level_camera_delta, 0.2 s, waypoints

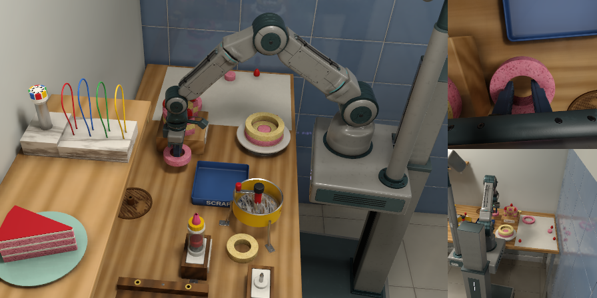R -118 1178 1311, -1 100 0, -7 0 -100, 26. Base. Camera 2095, 2 66 75, 100 -3 0

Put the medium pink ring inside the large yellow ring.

R556484498500500499501 B500500500
